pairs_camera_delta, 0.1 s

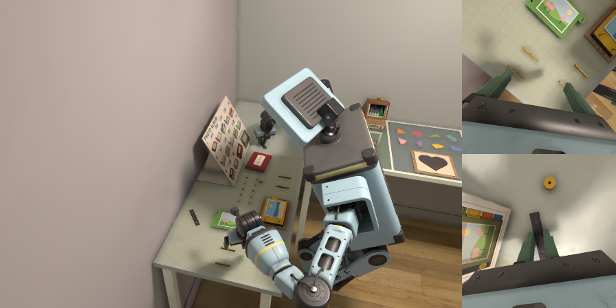R 178 -71 2059, -10 57 82, 95 -19 25, 18. L 38 340 1370, -10 53 84, 97 -15 21, 106. Base. Camera 1222, 0 -79 -61

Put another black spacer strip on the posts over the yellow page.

R: position x=-1 y=-12 z=-12 rotation rx=+0.0 ry=-0.8 rz=-0.6 grip=-3 | L: position x=+0 y=+0 z=+0
